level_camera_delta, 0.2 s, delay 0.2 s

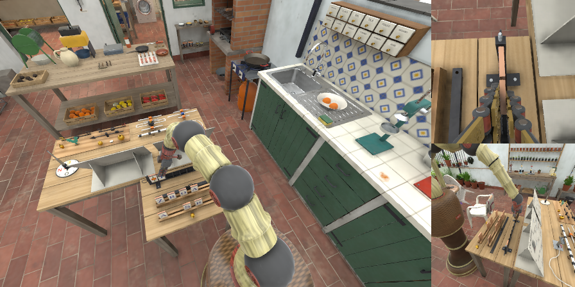R -349 994 580, -38 92 -14, -35 0 94, 7. Base. Camera 1102, 0 77 64, 100 0 0

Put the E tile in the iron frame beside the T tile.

R500501499500500500519 B500500500
